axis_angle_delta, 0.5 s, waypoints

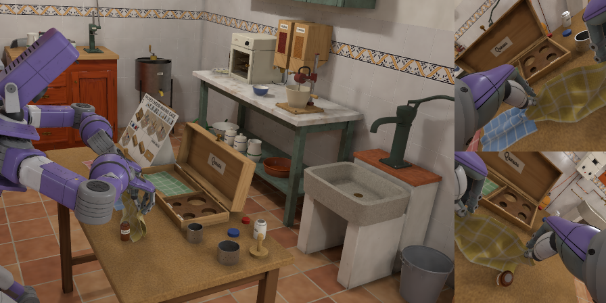R 454 -187 114, 0 0 -100, 100 -6 0, 0, tips 15 39 125, 22 50 126, 2 47 125, -13 47 121. L 469 -27 109, 0 0 -100, -100 -2 0, 0, tips 15 -40 125, 22 -54 127, 2 -49 125, -12 -47 121. Base. Camera -39 -1528 877, 48 80 -35, 87 -49 8

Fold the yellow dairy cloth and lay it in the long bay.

right position: -1.1 -0.6 3.1; rotation: 0.08 0.08 0.99 3.8; gripper: 0.0; thumb: 0.4 3.5 -1.8; index: -0.3 -2.1 -1.0; middle: 0.3 -0.9 -0.5; ring: 0.0 0.0 0.0
left position: -2.8 -0.1 3.5; rotation: 0.74 0.67 -0.01 0.1; thumb: 0.4 -3.5 -1.8; index: -0.3 2.2 -1.0; middle: 0.3 1.0 -0.6; ring: 0.0 0.0 0.0
